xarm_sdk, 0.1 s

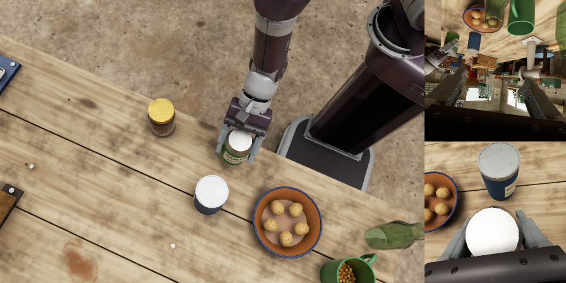R 332 -385 106, 61 5 -79, 9 -100 1, 67. L 364 47 285, 39 -77 -51, 90 43 5, 94. Camera 623 -392 901, -34 -6 -94, -40 91 8
right.set_servo_cartesian([332.2, -384.8, 106.0, 179.4, -38.0, 5.7])
right.set_gripper_position(610)
left.set_servo_cartesian([363.9, 47.2, 285.0, 174.1, 59.3, 110.2])
left.set_gripper_position(850)

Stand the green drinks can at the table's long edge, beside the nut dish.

right.set_servo_cartesian([326.5, -353.0, 93.2, 179.4, -37.9, 8.6])
right.set_gripper_position(589)
left.set_servo_cartesian([364.0, 47.3, 285.0, 174.0, 59.3, 110.1])
